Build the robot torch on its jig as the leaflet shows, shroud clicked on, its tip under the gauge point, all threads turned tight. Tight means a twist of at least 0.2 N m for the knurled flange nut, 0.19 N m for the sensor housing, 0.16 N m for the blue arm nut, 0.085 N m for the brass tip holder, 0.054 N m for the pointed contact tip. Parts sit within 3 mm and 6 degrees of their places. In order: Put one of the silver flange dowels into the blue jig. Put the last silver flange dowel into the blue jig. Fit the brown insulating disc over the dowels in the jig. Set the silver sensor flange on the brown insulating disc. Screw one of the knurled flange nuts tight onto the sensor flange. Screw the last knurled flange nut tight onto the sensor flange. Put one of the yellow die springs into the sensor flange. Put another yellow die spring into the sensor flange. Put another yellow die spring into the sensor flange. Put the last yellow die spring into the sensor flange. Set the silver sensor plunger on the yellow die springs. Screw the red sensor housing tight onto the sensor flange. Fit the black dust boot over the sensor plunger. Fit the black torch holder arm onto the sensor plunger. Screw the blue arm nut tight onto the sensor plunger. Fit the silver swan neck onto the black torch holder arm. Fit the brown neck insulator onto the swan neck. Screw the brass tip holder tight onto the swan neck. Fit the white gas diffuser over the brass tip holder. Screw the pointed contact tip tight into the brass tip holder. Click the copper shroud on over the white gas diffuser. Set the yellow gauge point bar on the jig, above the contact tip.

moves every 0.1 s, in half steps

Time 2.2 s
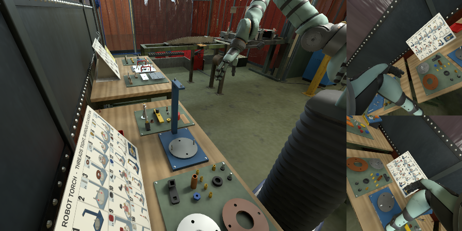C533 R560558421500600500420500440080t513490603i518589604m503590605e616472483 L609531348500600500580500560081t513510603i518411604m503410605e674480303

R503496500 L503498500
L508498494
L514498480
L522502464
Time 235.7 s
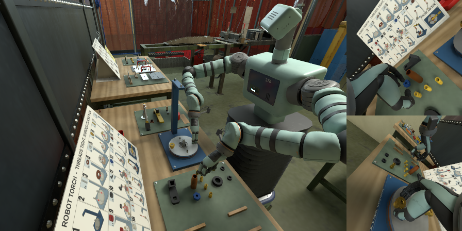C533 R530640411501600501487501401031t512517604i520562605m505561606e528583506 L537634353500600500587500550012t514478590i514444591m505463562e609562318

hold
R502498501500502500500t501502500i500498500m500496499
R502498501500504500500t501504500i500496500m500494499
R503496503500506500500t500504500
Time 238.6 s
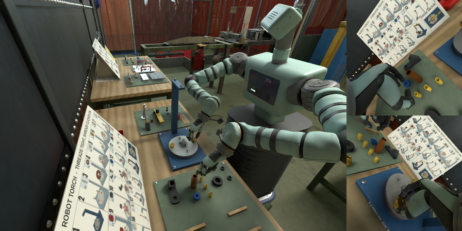C533 R531640411501600500413501451016t507525604i520554605m505555605e531593495 L537633353500600500587500550013t514479590i514443591m505463562e609562318

R502494501t500499500i500501500m500501500 L497496513
Rt500499500i500502500m500502500 L494496526
Rt501498500i499503500m500502500 L488498540
R503494503t502494500i500506500m500506500 L484502549
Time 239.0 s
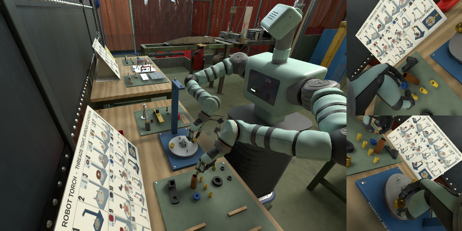C533 R531640411501600500412501452021t506523604i521556605m505557605e531593494 L535634358500600500587500550014t514479590i514443591m505463562e605563320

R503488503t505491500i500507500m500506500 L484514549
R500480503t505494500i500505500m500504500 L487528541
R502470501t504497501 L493530528
R502464501 L497522516
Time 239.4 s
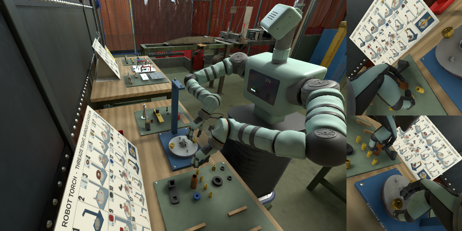C533 R531636411501600500412501452034t511515604i520562605m505562605e531591494 L532639367500600500587500550014t514479590i514443591m505463562e597569324

R502468501 L502510507
R502476501t501501500
R502486501 L502498501
R502494501
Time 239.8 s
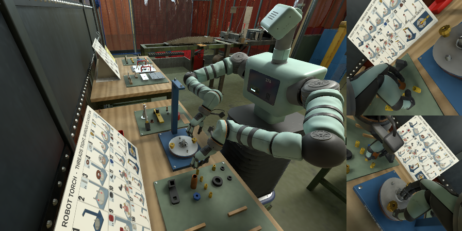C533 R531631411501600500412501452034t512516605i520562605m505562605e530588494 L532641367500600500587500550014t514479590i514443591m505463562e597570325

hold
hold
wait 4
L499506502
L499518502
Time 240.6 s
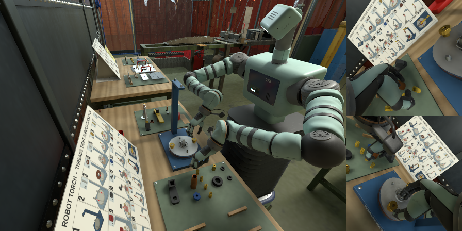C533 R531631411501600500412501452034t512516604i520562605m505562605e530588494 L531642367500600500587500550014t514479590i514443591m505463562e596571325

L500530500
L500536500e494520508
L500532500
L502522501
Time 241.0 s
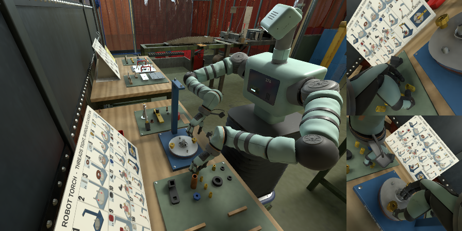C533 R531631411501600500412501452034t512516604i520562605m505562605e530588494 L531649367500600500587500550014t514479590i514443591m505463562e596575326

L503510503
hold
hold
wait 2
Lt500495500i500505500
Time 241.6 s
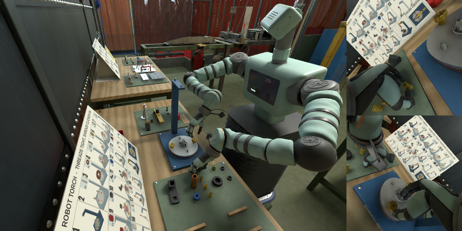C533 R531631411501600500412501452034t512516604i520562605m505562605e530588494 L531651367500600500587500550013t514479590i514443591m505463562e596576327

hold
L502498501i500505500
Li501505500
Li501505500
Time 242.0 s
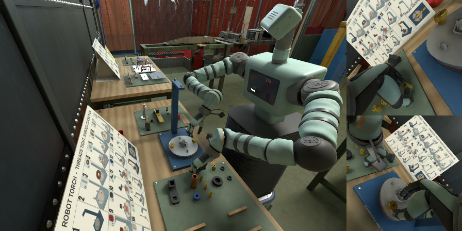C533 R531631411501600500412501452034t512516604i520562605m505562605e530588494 L531651367500600500587500550005t514474591i515449592m505463562e596576327

Lt500498500i500505500
Lt500497500i500505500
Lt500500499i500502499
Lt501497498i501504497m500500498
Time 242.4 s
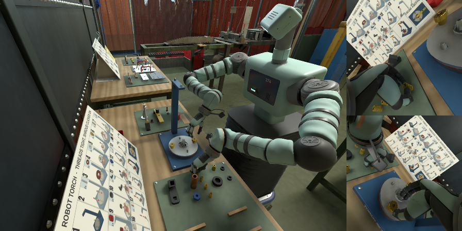C533 R531631411501600500412501452034t512516604i520562605m505562605e530588494 L531651367500600500587500550004t514474591i515452593m505463562e596576327

Lt501494496i501506495m500500497
R500496510 L502494501
R498496524500502500500 L502490501t501492497i502507497m500500497
R494496545500504500500 L502484501t501493498
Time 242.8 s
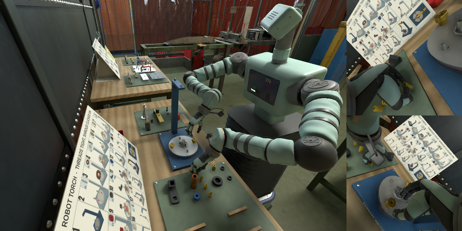C533 R530631414501600501412501453034t512516604i520562605m505562605e529588496 L531650367500600500587500550002t515473590i516452591m505463558e596576327

R490498566500506500500e498490563 L500476503m500500497
R484498583500506500500 L499466507i500508496
R478500596500508500500 L497456516500498500500
R474500601500508500500 L488450534500494500500m500500498
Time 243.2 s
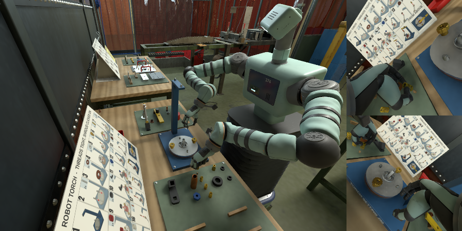C533 R526631433500600500409500458034t512516604i520562605m505562605e530586514 L530643370500600500586500551002t515473590i515452592m506463556e595572326

R470502602500508500500 L476448555500492500500
R463502599500508500500 L467450571498492499500e440480551
R454502594501508498500 L466456583498490499500m500499498e433480566
R442502584503510500500 L464462585500488500500e435486573
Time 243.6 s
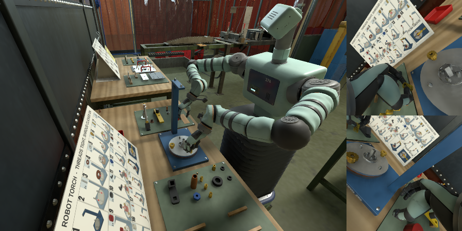C533 R516632454501600500407501463034t512516604i520562605m505562605e537580536 L522633386501600500582500557003t515473590i515452592m506463554e583568337

R426500568502510501500 L463468586500490500500e441490578
R414498554500508500500 L467474581499490502500
R407496540500508500500 L470484571500490503500
R404494532500508503500 L477498556502494501500
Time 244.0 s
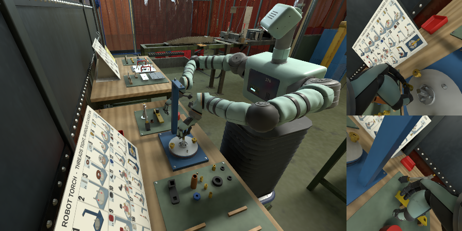C533 R496633466501600500405501469034t512516604i520562605m505562605e541575543 L515629403500600500577500563003t515473590i515452592m506462553e571566354

R403494529500508503500 L488506534502496501500
R403494529500508500500 L495508516
R403492529499508502500
R402492531500510503500
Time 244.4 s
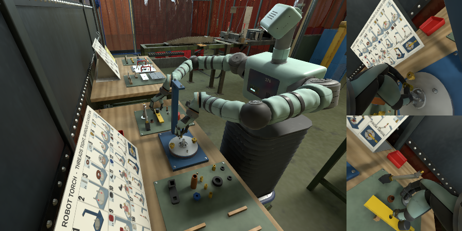C533 R474632473501600499403501475034t512516604i520562605m505562605e539575540 L513631407500600500577500564003t515473590i515452592m506462553e569568359

R405494531500510503500 L504498498
R410498527500508503500
R421504523502506501500
R443514516502506501500
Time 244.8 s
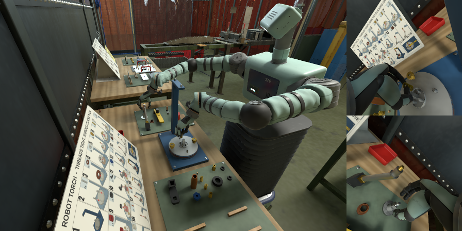C533 R454633480502600500402502481034t512516604i520562605m505562605e535577532 L513631407500600500577500564003t515473590i515452592m506462553e569568359

R472524506
R493520499
R501508498
hold
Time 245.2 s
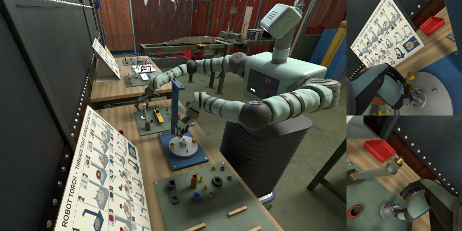C533 R452637481501600500402501482034t512516604i520562605m505562605e534579529 L513631406500600500577500564003t515473590i515452592m506462553e569568359

L503496500
hold
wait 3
R505494497 L503496497
L504496495
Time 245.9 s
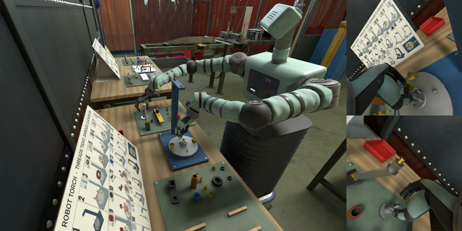C533 R452637480501600500402501482034t512516604i520562605m505562605e534580529 L513631407500600500577500564003t515473590i515452592m506462553e569568359

hold
R503496497
hold
hold
L503500500
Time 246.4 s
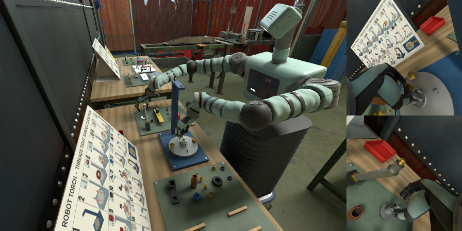C533 R452637480501600500402501482034t512516604i520562605m505562605e534580528 L513631406500600500577500564003t515473590i515452592m506462553e569568359

L503504500
L503506500497500500500
L501506498
L501506498
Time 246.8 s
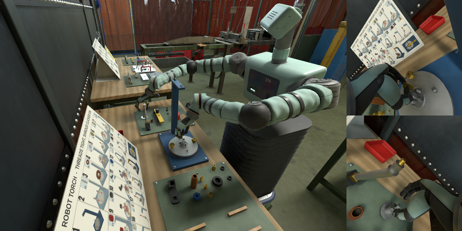C533 R452637480501600500402501482034t512516604i520562605m505562605e534580528 L513633406500600499577501564003t515473590i515452592m506462553e569569360

L503506500499500502500
L503506500
L503506500
L501508498499500502500
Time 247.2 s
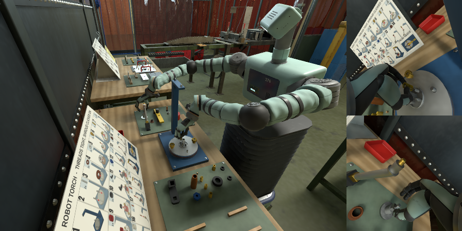C533 R452637480501600500402501482034t512516604i520562605m505562605e534580528 L513635406499600498577502564003t515473590i515452592m506462553e569570360

L503508497497500500500
L504506498
L503506500
L503506500499500502500
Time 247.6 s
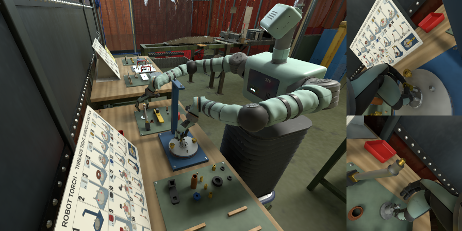C533 R452637480501600500402501482034t512516604i520562605m505562605e534580528 L513637406500600497577502564003t515473590i515452592m506462553e569572361

L503506500
L501506498
L501506498
L503506500
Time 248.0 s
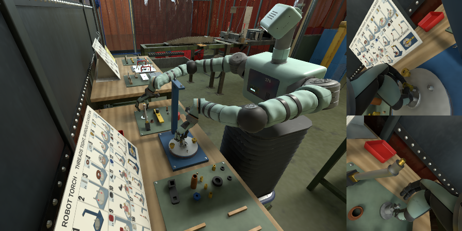C533 R452637480501600500402501482034t512516604i520562605m505562605e534580528 L513639406499600496577503564003t515473590i515452592m506462553e569573362

L504506498
L504506498
L503506500t500493497i502508495
L503506500
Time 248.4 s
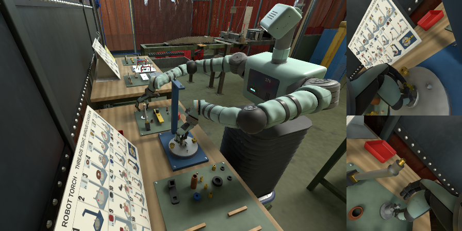C533 R452637480501600500402501482034t512516604i520562605m505562605e534580528 L513641406499600496577503564003t515473590i515452592m506462553e569574362

L503506500
L504504498
hold
hold
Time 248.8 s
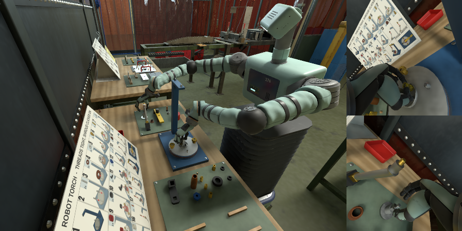C533 R452637480501600500402501482034t512516604i520562605m505562605e534580528 L513642406499600496577503564003t514473590i517452592m506462552e569575362

hold
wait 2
L503500500
Lt501496499i500504498
Lt500499500i500501500
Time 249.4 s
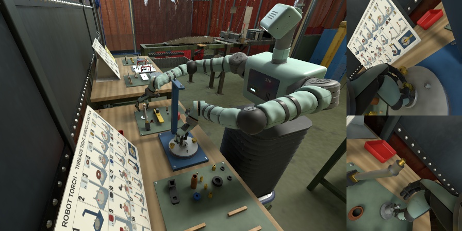C533 R452637480501600500402501482034t512516604i520562605m505562605e534580528 L513642406499600496577503564003t514473590i517452592m506462552e569575362

L504498498t500501500i500499500m500500501
L504496498t500502500i500498500
L503490500t500503500i500498500
L503474500t500503500i500497499
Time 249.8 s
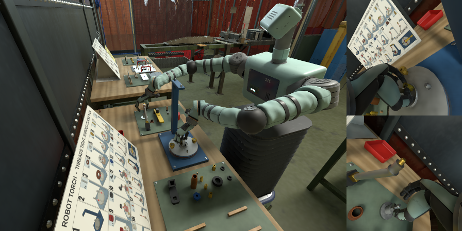C533 R452637480501600500402501482034t512516604i520562605m505562605e534580528 L513641406499600496577503564007t514475590i517450592m506462553e569575362

L505460494500504500500t500506500i499492500m500501503
L510454485500512500500t500504500m500501505
L514458473500522500500t500502500i498495500
L519470461501530498500t501500500m500500505
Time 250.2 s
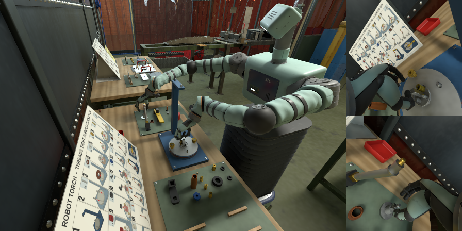C533 R452637480501600500402501482034t512516604i520562605m505562605e534580528 L515633402499600497584503554014t513479590i515443592m506463557e571569355

L521482455501534498500m500500504
L521486455501536498500m500501504
L521490455501538498500
L521492455501538498500
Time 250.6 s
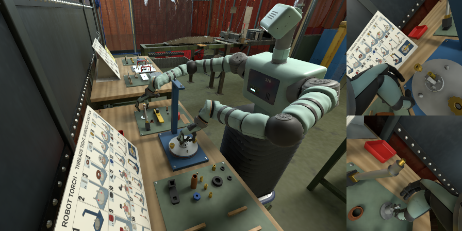C533 R452637480501600500402501482034t512516604i520562605m505562605e534580528 L519630392499600498596502528014t514479590i514443592m506464562e580568340

L523494457501536498500
L524496455500536500500e549488450
L522498454500536500500
L521496455501536498500
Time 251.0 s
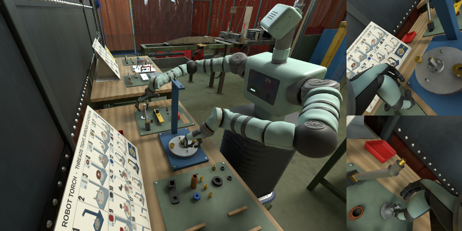C533 R452637480501600500402501482034t512516604i520562605m505562605e534580528 L523630383498600498600502504013t514479590i514443592m506464562e592565328

L521496455501538498500
L521500455501538498500
L521504455501536498500
L521508455500536497500
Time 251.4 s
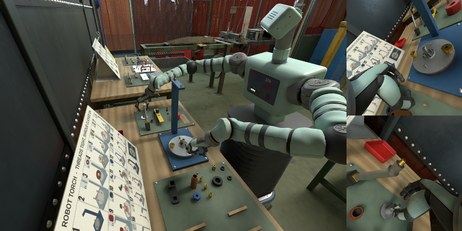C533 R452637480501600500402501482034t512516604i520562605m505562605e534580528 L528631372499600499596500472013t514479590i514443592m506464562e603563321

L523516457500538497500
L521524458501538498500
L520528460501536498500
L519528461500532500500
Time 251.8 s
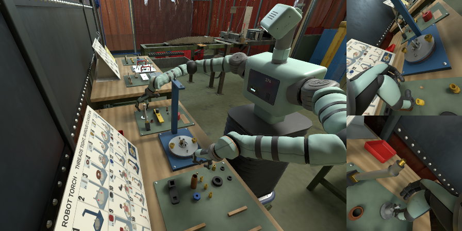C533 R452637480501600500402501482034t512516604i520562605m505562605e534580528 L532636364500600500586500449013t514479590i514443592m506464562e609561318

L515526469500528500500
L512518479500520500500
L507510488500512500500
L504502495
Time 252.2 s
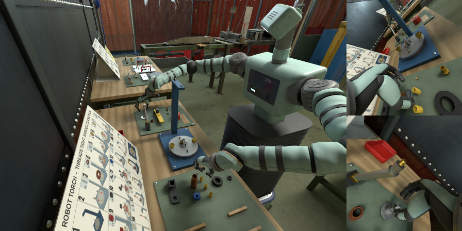C533 R452637480501600500402501482034t512516604i520562605m505562605e534580528 L534641359500600500577500436013t514479590i514443592m506464562e611565317

hold
hold
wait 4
L503496503
hold
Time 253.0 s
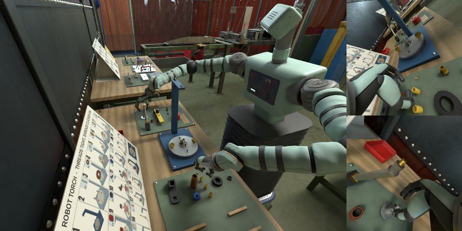C533 R452637480501600500402501482034t512516604i520562605m505562605e534580528 L534641359500600500577500436013t514479590i514443592m506464562e611565317

L502498501
L502498501
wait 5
L500508500500502500500
L499520502
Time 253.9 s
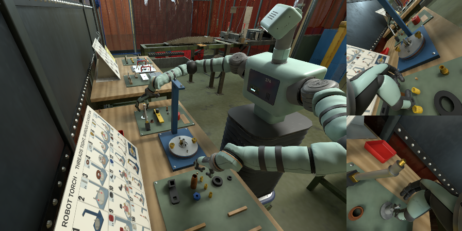C533 R452637480501600500402501482034t512516604i520562605m505562605e534580528 L534642359500600500577500436013t514479590i514443592m506464562e611566317

L499530502
L500536500
L500532500
L502524501e489514507
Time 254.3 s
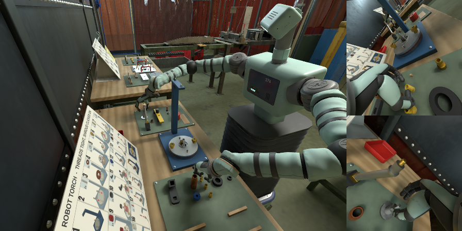C533 R452637480501600500402501482034t512516604i520562605m505562605e534580528 L534650359501600500576500435013t514479590i514443592m506464562e609571318

L502512501
hold
hold
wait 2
Lt500495500i500505500
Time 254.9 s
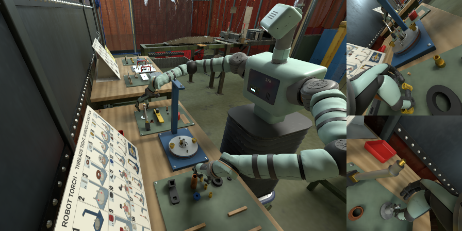C533 R452637480501600500402501482034t512516604i520562605m505562605e534580528 L533652359500600500576500436013t514479590i514443592m506464562e609571318

hold
Li500505500
Li500505500
Lt500498500i500505500
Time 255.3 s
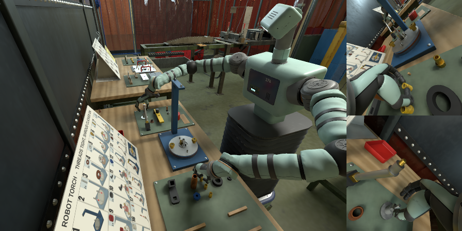C533 R452637480501600500402501482034t512516604i520562605m505562605e534580528 L533651359500600500576500436007t514475590i515448592m506464562e609571318

Li501505500
Lt500497500i501505500
Lt500500499i500502499
Lt501497498i501504497m500500499
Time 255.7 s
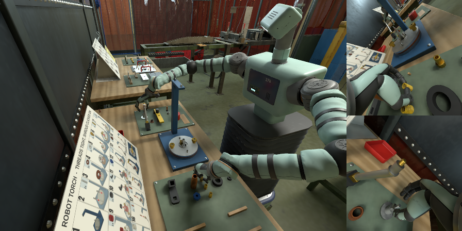C533 R452637480501600500402501482034t512516604i520562605m505562605e534580528 L533651359500600500576500436003t514474591i516452593m506464562e609571318

Lt501494496i501506495m500500497
L503494500t501493497
L503490500t500492497i501507496m500500497
L502484501m500500497
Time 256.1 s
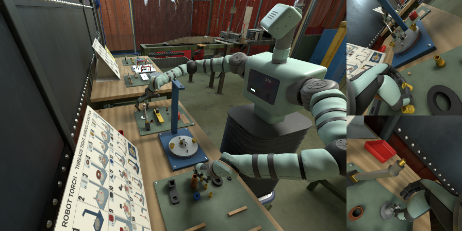C533 R452637480501600500402501482034t512516604i520562605m505562605e534580528 L533651359500600500576500436003t515473590i515452591m506464559e609571318

L503478503
L502468507t501493497m500500497
L497458513
L492452532
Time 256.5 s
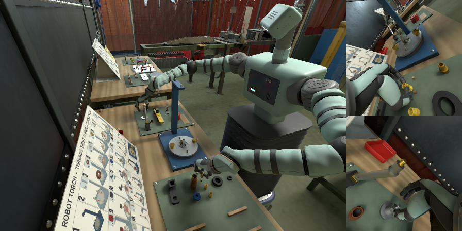C533 R452637480501600500402501482034t512516604i520562605m505562605e534580528 L533644360500600500576500436002t515473590i515452591m506464556e609567318

L484454557i502508496m500500498
L479458576
L476462586
L475466588m500499499e442482536
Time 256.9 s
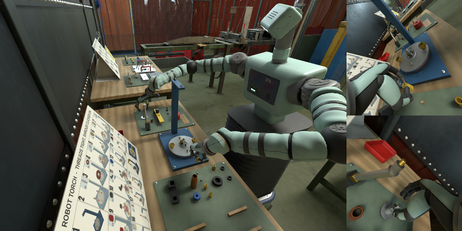C533 R452637480501600500402501482034t512516604i520562605m505562605e534580528 L528636376500600500576500436002t515473590i517452592m506464554e601562322

L475468588
L475472591
L475476591
L477482585
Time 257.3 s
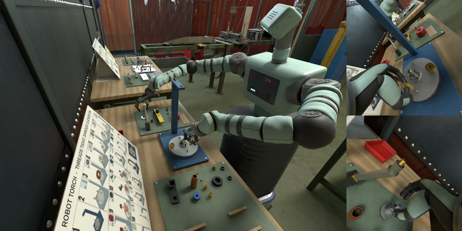C533 R452637480501600500402501482034t512516604i520562605m505562605e534580528 L522630396501600500576499436003t515473590i517452592m506463553e588559332

L479490573
L486500555
L493508533
L497510516
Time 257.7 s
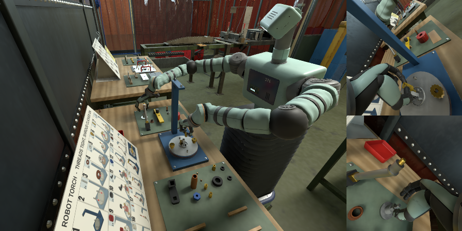C533 R452637480501600500402501482034t512516604i520562605m505562605e534580528 L518630408501600500576499436003t515473590i517452592m506463553e580561340

L502504504
hold
hold
hold
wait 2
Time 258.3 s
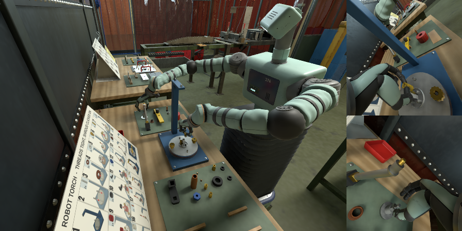C533 R452637480501600500402501482034t512516604i520562605m505562605e534580528 L518631409500600500576500436003t515473590i517452592m506463553e580562341

hold
L503496497
hold
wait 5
L503500500
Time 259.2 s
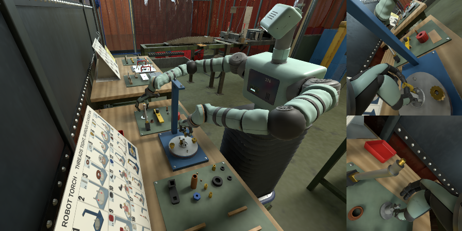C533 R452637480501600500402501482034t512516604i520562605m505562605e534580528 L517631409500600500576500436003t515473590i517452592m506463553e580562340

L503504500
L501506498499500502500
L501506498
L503506500
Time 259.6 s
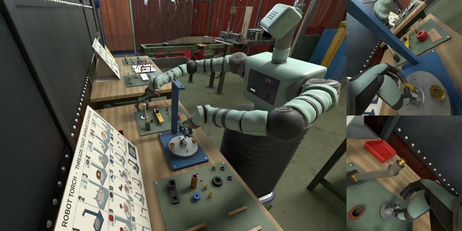C533 R452637480501600500402501482034t512516604i520562605m505562605e534580528 L517633409500600499576500436003t515473590i517452592m506463553e579563341

L503506500
L501506498
L501506498t502493498
L501508498499500502500
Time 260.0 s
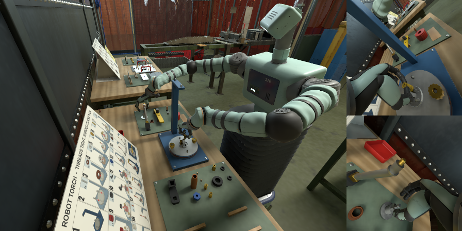C533 R452637480501600500402501482034t512516604i520562605m505562605e534580528 L517635409500600499576500436003t515473590i517452592m506463553e579564341

L503506500
L503506500
L503506500
L503506500
